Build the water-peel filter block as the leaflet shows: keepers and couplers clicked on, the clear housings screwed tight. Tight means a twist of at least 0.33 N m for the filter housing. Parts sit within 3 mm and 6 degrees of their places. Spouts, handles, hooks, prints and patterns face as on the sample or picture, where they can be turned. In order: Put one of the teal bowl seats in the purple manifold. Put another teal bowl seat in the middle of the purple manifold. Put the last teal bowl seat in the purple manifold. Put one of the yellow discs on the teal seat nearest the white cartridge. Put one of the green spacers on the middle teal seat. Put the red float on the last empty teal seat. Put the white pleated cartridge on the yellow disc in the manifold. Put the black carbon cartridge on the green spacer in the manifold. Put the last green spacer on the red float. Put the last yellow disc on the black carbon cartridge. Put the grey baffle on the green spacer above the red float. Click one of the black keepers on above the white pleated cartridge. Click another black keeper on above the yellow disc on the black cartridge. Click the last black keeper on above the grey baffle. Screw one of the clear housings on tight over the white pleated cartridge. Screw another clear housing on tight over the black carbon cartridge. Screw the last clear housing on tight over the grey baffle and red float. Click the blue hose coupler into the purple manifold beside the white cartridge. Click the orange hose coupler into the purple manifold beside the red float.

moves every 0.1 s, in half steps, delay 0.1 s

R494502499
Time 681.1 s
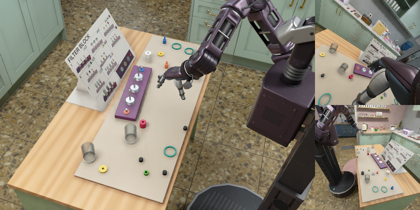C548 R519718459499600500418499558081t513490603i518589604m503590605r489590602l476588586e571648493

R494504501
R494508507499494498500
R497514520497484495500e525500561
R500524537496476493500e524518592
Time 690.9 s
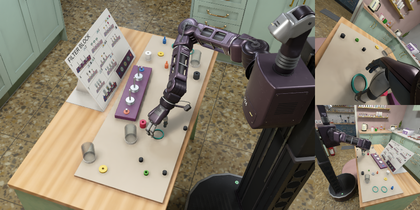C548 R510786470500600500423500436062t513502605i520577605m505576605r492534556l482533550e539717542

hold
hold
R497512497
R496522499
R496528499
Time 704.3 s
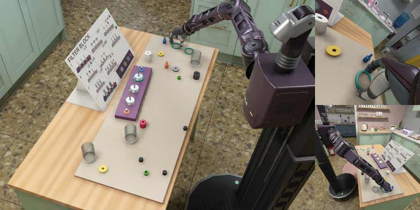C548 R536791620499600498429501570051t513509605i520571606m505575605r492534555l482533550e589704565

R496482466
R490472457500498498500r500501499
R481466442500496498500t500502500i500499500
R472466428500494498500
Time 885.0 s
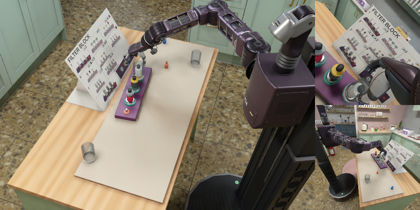C548 R483763547500600500401500513059t511500604i520572605m505572605r491534555l482533550e567706561

R450506495t502509500
R453506518t500510500e492492498
R469506538t497510500e505488505
R489506549t494509500
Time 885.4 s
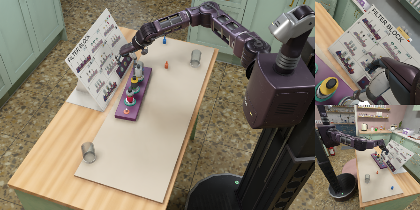C548 R474763547500600500401500513054t518505604i520572605m505572605r491534555l482533550e558706557

R510506545t493505500
R529506535t493502500
R542504516t495498500
R546502494t497495501
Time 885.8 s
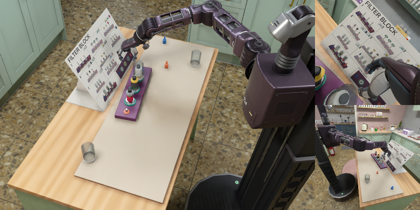C548 R477764556500600500401500513046t511514604i520572605m505572605r491534555l482533550e561705558

R539502474t499493501
R528504459t502493501
R510506449t504493500
R487506448t507496500
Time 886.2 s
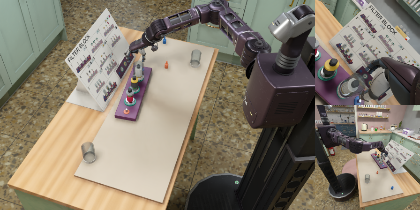C548 R485764552500600500401500513053t505507604i520572605m505572605r491534555l482533550e568705561

R467506455t508499500
R451506470t508503501
R448506494t506506501
R453506518t503507500
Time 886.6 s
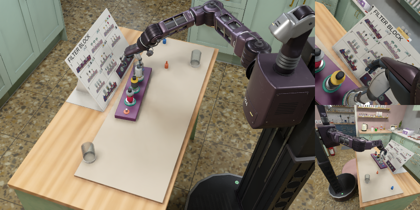C548 R478764544500600500401500512059t515500604i520572605m505572605r491534555l482533550e562705559

R468504534t499508500
R486504544t495507500
R508504547t493504500
R528506539t491501500
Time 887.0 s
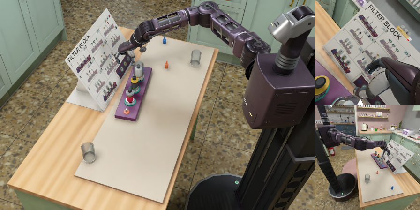C548 R473764552500600500401500513050t520510604i520572605m505572605r491534555l482533550e557705557

R543506520t491497500
R549506499t491492500
R546506478t495489501
R534506459t499488500
